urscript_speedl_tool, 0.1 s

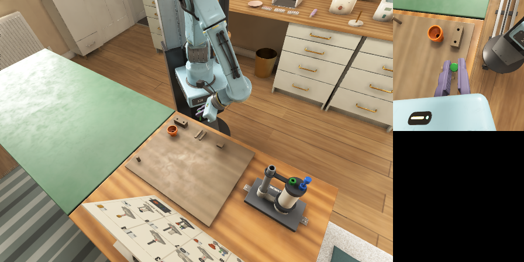R -33 595 592, -74 66 16, 22 0 98, 13. Camera 701, -6 77 63, 100 8 0

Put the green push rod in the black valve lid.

speedl(in_tool([0.010, -0.072, -0.069, 0.76, 0.10, -0.68]), a=5)
rq_move(255)
